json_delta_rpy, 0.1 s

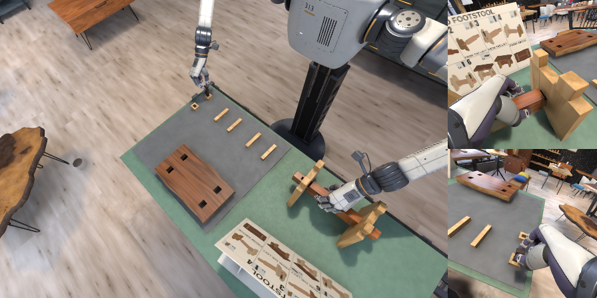R 404 -357 93, 0 37 -93, 100 -1 -1, 0, tips 14 37 124, 17 57 126, 6 44 68, -10 40 60, -21 40 55. L 472 352 96, 0 -46 -89, -100 3 -1, 24, tips 14 -27 124, 20 -66 125, 4 -65 125, -13 -64 121, -29 -63 109. Base. Camera 838 333 946, -26 -39 -88, -71 70 -10

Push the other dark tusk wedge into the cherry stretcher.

{"right": {"position": {"x": 1.6, "y": 6.5, "z": 12.2}, "middle": {"middle_x": 0.0, "middle_y": 0.1, "middle_z": -1.5}, "ring": {"ring_x": 0.0, "ring_y": 0.4, "ring_z": -1.3}}, "left": {"grip": 0.09}}
